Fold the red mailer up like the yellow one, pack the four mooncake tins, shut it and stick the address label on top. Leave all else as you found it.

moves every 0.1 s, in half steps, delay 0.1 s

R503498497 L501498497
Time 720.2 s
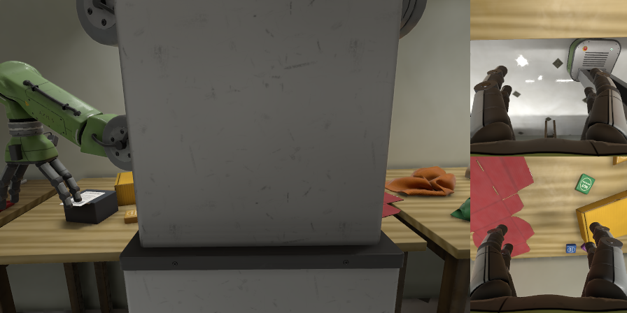C513 R484532509500600500400500502126t518426647i518574647m482574647r482426647e519490444 L388560401500600500600500497126t518574647i518426647m482426647r482574647e457523376

B498497501
B494488505
B488475510
B482464514
B477455517
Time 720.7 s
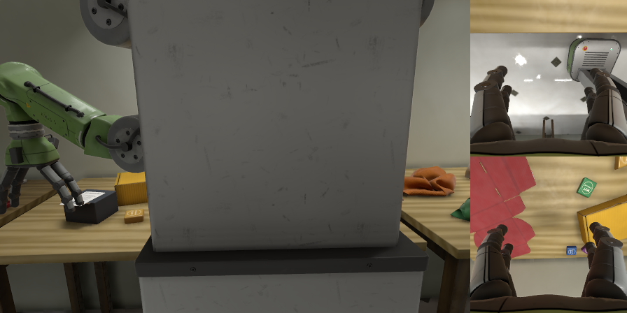C513 R488533505501600499400501500126t518426647i518574647m482574647r482426647e526490439 L396561393501600499600499500126t518574647i518426647m482426647r482574647e466523370

L510494494 B474448519
B473445521
B473445521
B474448520
B477453518
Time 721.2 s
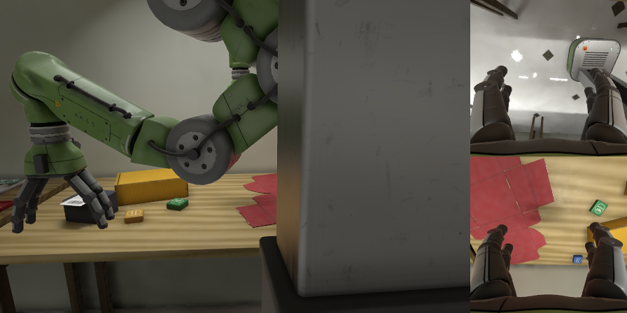C513 R508532487500600500400500492126t518426647i518574647m482574647r482426647e549490426 L424560369500600500600500508126t518574647i518426647m482426647r482574647e494523352

B481461515
B485471511
B491483507
hold
hold
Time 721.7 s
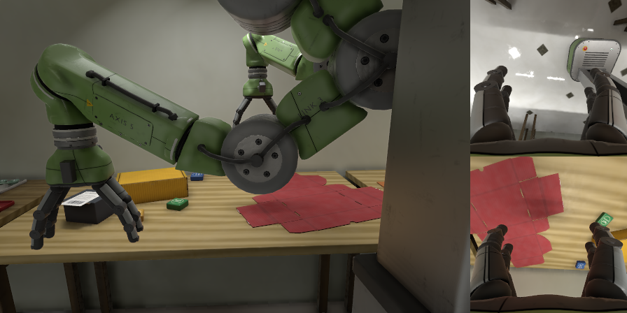C513 R517532480500600500401500488126t518426647i518574647m482574647r482426647e559490420 L437560359499600500599501512126t518574647i518426647m482426647r482574647e507523345

hold
hold
hold
hold
hold
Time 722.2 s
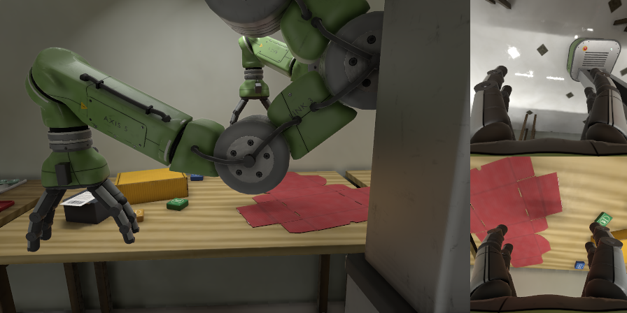C513 R515532481500600500401500488126t518426647i518574647m482574647r482426647e559490420 L436560360500600500599500511126t518574647i518426647m482426647r482574647e507523345

hold
hold
hold
hold
hold
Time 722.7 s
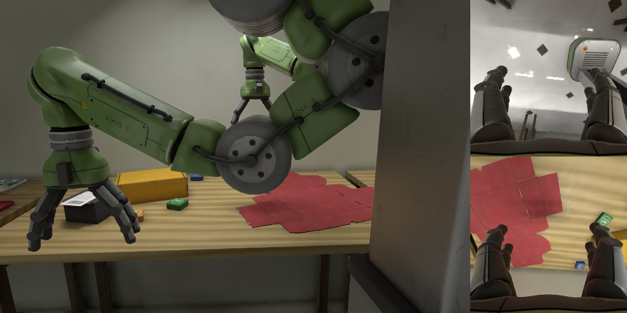C513 R515532481500600500401500488126t518426647i518574647m482574647r482426647e559490420 L436560360500600500599500511126t518574647i518426647m482426647r482574647e507523345

hold
hold
hold
hold
hold
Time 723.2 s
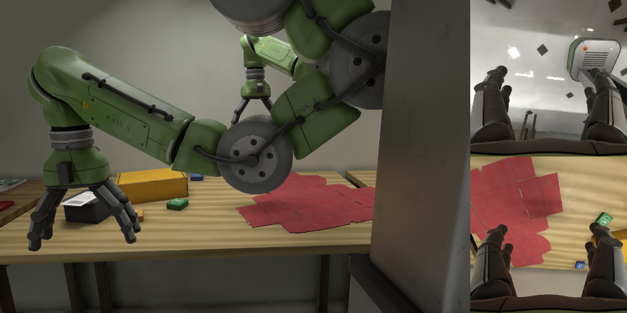C513 R515532481500600500401500488126t518426647i518574647m482574647r482426647e559490420 L436560360500600500599500511126t518574647i518426647m482426647r482574647e507523345

hold
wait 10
R503496497 L502496499
R503486497e500488500 L502486499e498488501
R504470499e501470502 L503470497e500472500
R504456499e499458503 L503456497e500458500
